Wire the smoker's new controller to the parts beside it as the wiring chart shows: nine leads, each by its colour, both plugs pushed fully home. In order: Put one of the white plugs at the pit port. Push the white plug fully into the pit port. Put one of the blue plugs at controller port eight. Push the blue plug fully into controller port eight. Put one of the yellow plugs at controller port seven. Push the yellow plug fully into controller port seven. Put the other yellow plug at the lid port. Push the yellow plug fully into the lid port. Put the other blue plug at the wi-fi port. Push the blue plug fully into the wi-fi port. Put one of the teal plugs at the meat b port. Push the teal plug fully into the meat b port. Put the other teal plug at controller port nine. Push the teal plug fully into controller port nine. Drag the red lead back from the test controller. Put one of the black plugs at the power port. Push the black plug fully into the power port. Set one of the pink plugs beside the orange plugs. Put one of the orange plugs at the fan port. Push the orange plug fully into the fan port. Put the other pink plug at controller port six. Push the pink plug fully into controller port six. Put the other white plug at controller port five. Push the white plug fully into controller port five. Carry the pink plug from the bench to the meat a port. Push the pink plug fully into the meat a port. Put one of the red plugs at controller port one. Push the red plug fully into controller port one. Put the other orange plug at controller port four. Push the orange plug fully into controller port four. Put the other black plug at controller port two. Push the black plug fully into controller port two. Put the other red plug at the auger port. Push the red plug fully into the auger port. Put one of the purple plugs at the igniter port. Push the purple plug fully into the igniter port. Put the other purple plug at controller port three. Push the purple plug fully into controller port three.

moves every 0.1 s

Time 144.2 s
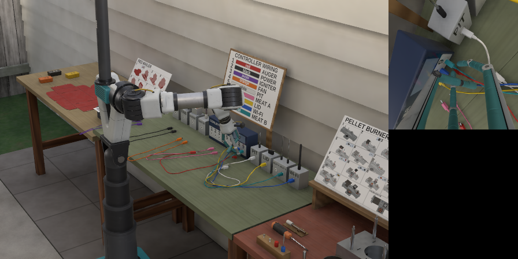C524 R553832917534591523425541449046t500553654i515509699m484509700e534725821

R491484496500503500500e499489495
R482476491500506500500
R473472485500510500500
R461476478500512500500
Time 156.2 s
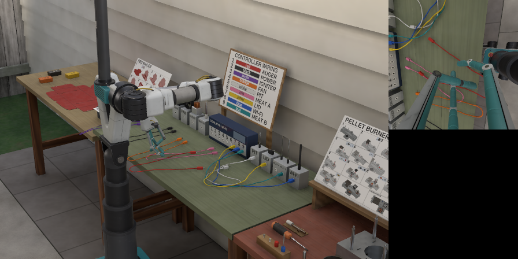C524 R463820889542591503409542493046t500553654i516509699m485509699e517734873

R498499500
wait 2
B499505500
B498514500
B496526500
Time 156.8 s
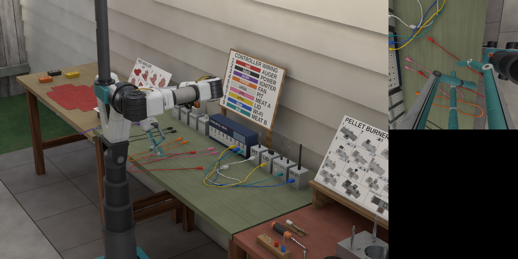C524 R462820890542591504409542494046t500553654i516509699m485509699e516734875

B494536500
B492546500
B491554500
B490560499
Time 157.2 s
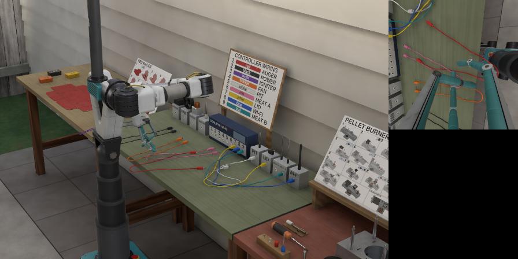C524 R450820905542591503409542493046t500553654i516509699m485509699e503734890

B489564499
B489567500
B488570500
B488570500
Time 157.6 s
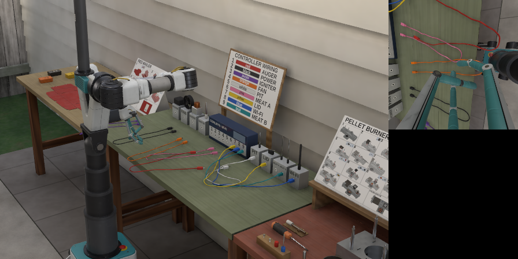C524 R432820927542591503410542494046t500553654i516509699m485509699e486734911

B488569500
B489565500
B490561500
B491554500
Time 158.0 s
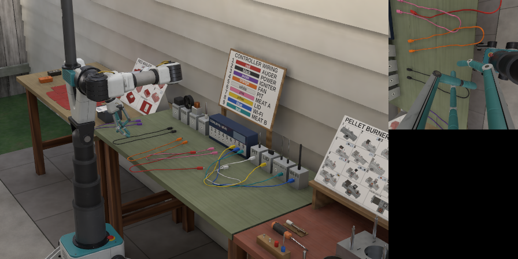C524 R414820948542591503410542493046t500553654i516509699m485509699e468734931

B492547499
B494538499
B496528500
B497517500
